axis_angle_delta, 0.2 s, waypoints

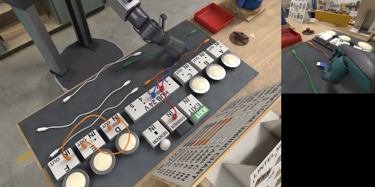R 692 -22 22, 2 53 -85, 100 -5 0, 8, tips 17 29 104, 18 67 105, 7 36 87, -9 32 78, -18 32 70. Base. Camera 832 -714 769, -22 44 -87, 88 47 1

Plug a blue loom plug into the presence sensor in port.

position: 0.0 1.2 -2.5; rotation: -0.10 -0.04 0.99 2.8; gripper: 0.8; thumb: 0.0 -0.1 -0.1; middle: 0.0 0.0 0.0; ring: 0.0 0.0 0.0; little: 0.1 0.0 0.0
base: 0.0 0.0 0.0
